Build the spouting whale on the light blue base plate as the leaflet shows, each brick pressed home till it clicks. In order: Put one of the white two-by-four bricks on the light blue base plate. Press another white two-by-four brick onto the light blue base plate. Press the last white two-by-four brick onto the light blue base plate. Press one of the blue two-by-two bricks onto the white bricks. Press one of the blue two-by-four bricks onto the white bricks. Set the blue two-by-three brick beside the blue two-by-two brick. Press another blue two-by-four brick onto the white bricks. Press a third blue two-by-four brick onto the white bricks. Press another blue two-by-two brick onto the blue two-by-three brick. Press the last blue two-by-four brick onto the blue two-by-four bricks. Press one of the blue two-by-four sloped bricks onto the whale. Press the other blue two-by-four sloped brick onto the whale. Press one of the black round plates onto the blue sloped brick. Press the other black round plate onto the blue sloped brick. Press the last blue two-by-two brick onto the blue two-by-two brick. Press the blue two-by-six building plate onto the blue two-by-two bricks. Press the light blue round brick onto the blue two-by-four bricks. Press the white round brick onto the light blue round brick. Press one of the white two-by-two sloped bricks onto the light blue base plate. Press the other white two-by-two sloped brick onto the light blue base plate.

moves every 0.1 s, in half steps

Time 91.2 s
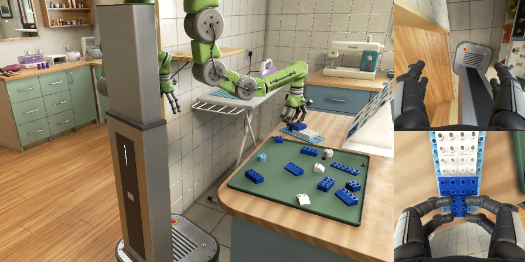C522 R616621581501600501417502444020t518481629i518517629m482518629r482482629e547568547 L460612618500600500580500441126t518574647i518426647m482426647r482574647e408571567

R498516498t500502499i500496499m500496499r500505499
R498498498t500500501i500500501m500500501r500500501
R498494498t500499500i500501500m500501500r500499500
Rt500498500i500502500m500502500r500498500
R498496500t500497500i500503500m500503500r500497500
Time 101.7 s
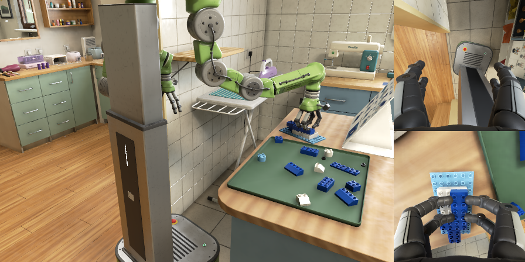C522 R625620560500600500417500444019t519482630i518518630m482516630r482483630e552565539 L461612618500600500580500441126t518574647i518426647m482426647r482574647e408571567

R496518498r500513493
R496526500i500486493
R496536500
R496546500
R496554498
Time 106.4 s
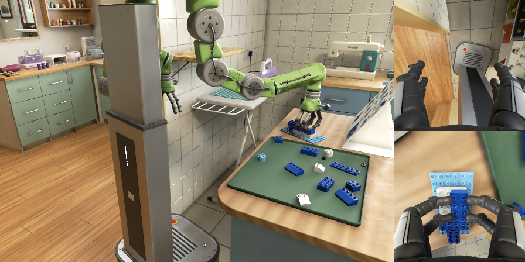C522 R626620561500600500417500444023t519481630i518520631m482520631r482482631e553565540 L461612618500600500580500441126t518574647i518426647m482426647r482574647e408571567

R498482498
R498466498m500485492
R496464498
R496474494
R496486496
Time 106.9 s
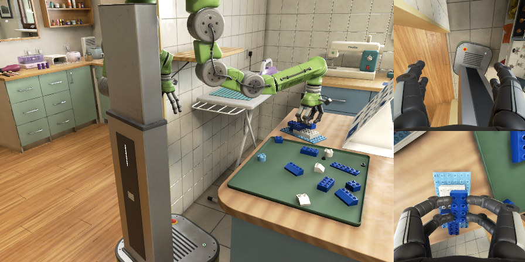C522 R626614560500600500417500444022t519481630i518520631m482519631r482482631e553563539 L461612618500600500580500441126t518574647i518426647m482426647r482574647e408571567

R498494498
hold
hold
R498512500
R498522502
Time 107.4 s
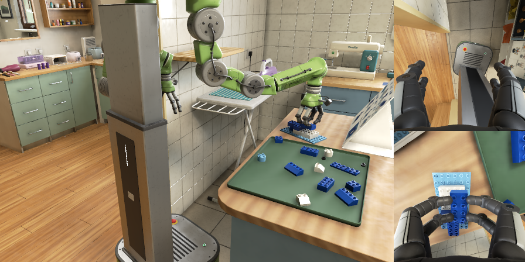C522 R626615560500600500417500444022t519481630i518520631m482519631r482482631e553563539 L461612618500600500580500441126t518574647i518426647m482426647r482574647e408571567

R498520502
R500514500
R498510500
R498508500
R496508500
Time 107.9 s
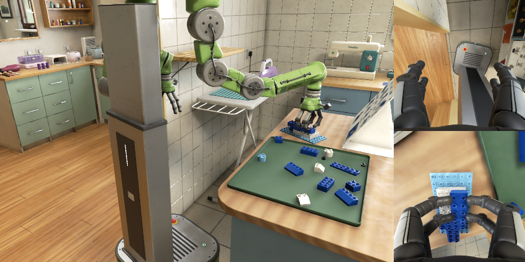C522 R626619560500600500417500444022t519481630i518520631m482519631r482482631e553565539 L461612618500600500580500441126t518574647i518426647m482426647r482574647e408571567

R496506500
R498504502
hold
hold
R496502502
R496502500
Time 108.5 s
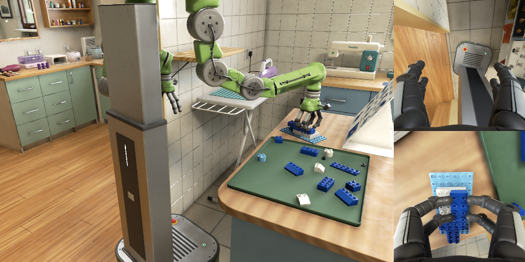C522 R626620561500600500417500444023t519482630i518520631m482520631r482482631e552565540 L461612618500600500580500441126t518574647i518426647m482426647r482574647e408571567

R496502498
R498502496
R500502498
R500504500
hold
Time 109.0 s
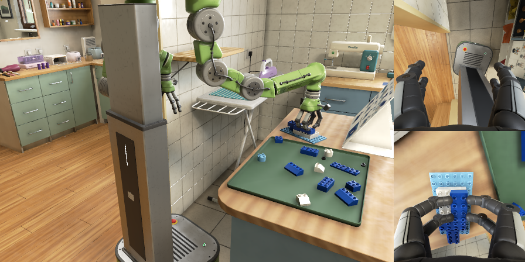C522 R626620561500600500417500444022t519482630i518520631m482520631r482482630e552565540 L461612618500600500580500441126t518574647i518426647m482426647r482574647e408571567

R498512500
R496520500
R496528498t500508497i500483491r500514494
R496538498
R496546498
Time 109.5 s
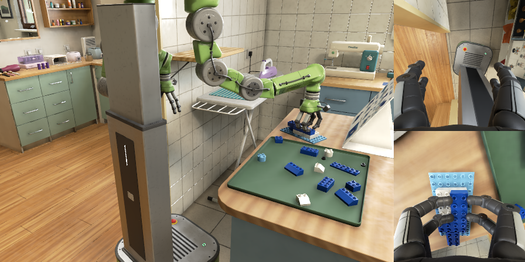C522 R626621561501600500417501444023t519482629i518521630m482520631r482482629e553566539 L460612618500600500580500441126t518574647i518426647m482426647r482574647e408571567

R496550498
R496552498
R496548498t500505498i500487495m500487495r500511496
R496524498t500502500i500495499m500495499r500504500
R496498498t500499501i500500501m500500501r500500501
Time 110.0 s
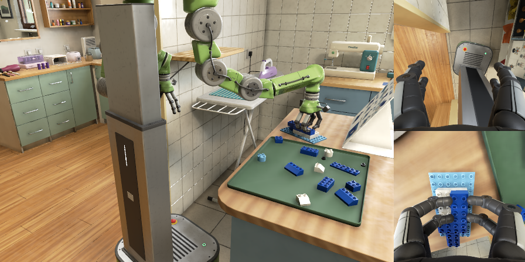C522 R626622561502600500417502444023t519482628i518521630m482520629r482482628e553566540 L460612618500600500580500441126t518574647i518426647m482426647r482574647e408571567

R496492498t500499501i500501501m500501501r500499501
Rt500498500i500502500m500502500r500498500
Rt500497500i500503500m500503500r500497500
Rt500496501i500503500m500504500r500495501
Rt500496501r500495501
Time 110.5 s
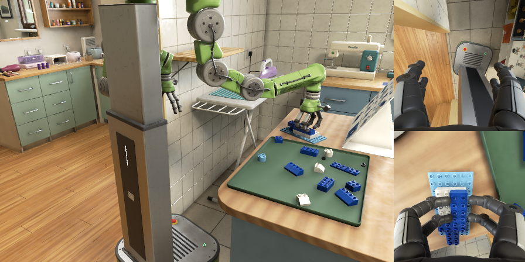C522 R626621561500600500417500444029t519478628i518524630m482523630r482479629e552566539 L461612618500600500580500441126t518574647i518426647m482426647r482574647e408571567

Rt500497501i500502500r500496501
Rt500498501i500501500r500497501
R500500500
Rt500499501
hold
